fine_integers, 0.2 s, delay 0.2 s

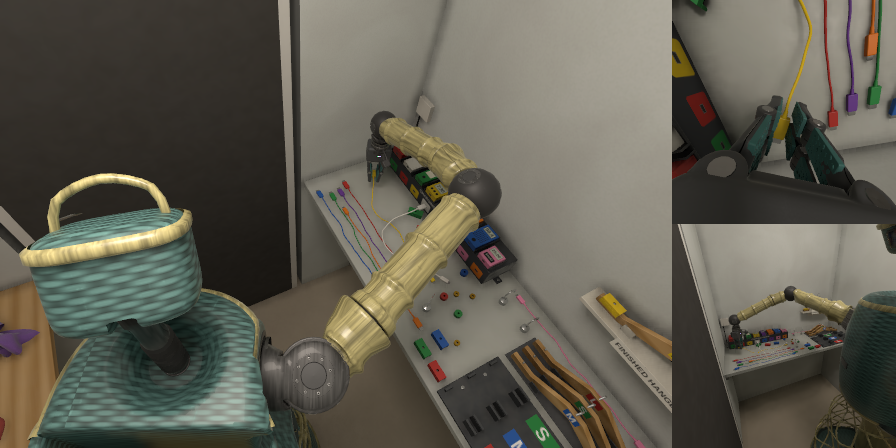R 862 -436 80, 0 0 -100, 5 100 0, 16. Base. Camera -158 -211 1180, 58 -6 -81, -2 -100 6
86163,-43602,7963,707,31374,-18,1598,0,0,0

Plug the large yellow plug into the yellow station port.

83750,-46309,8312,5432,30936,-51,0,-2,0,1
